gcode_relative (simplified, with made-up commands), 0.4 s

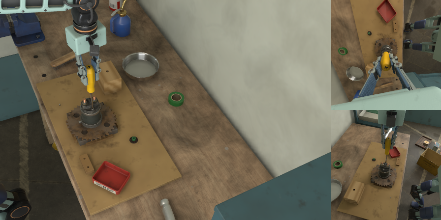R 468 37 283, -1 0 -100, -98 -19 1, 26. Camera 225 -786 1125, 35 55 -76, 89 -46 8

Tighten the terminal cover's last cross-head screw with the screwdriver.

G91 G1 X-0.3 Y0.3 Z-0.1 A-0.3 B-0.1 C-39.3 S0.0
